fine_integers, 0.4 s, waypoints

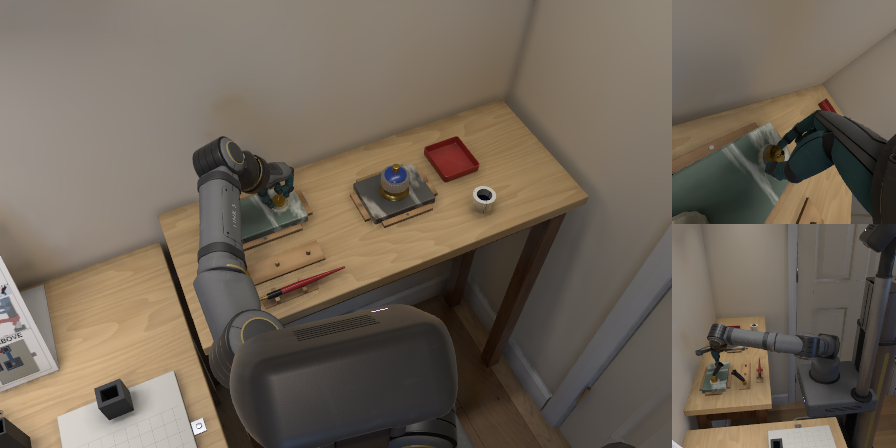R 541 33 41, 0 0 -100, 28 -96 0, 13, tips 13 22 105, 14 58 105, 5 37 53. Base. Camera -182 220 941, 55 -23 -80, -41 -91 -2
54072,3276,4125,-31077,-4514,-65,1301,1265,2180,10476,1356,5759,10536,550,3724,5329,0,0,0

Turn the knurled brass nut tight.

53920,3195,3959,-24764,-19376,56,1613,1233,1903,10474,1352,5948,10535,549,3674,5729,9,-1,0
